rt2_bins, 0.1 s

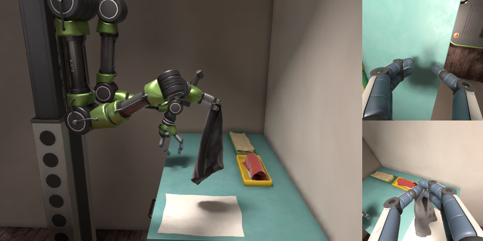R 524 -138 1229, 79 42 -44, 47 -88 0, 0, tips 0 -8 146, 12 1 146, -12 3 147. L 340 221 900, 25 0 -97, -97 0 -25, 39, tips 0 29 145, 12 -27 147, -12 -28 147. Base. Camera 462 -1223 1491, -6 96 -28, 100 6 -1

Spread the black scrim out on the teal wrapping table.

0 129 128 127 128 128 128 255 128 128 128 128 128 128 128 128 128 129 128 128 128 128 128 177 128 128 128 128 128 128 128 128 128 128 128 128
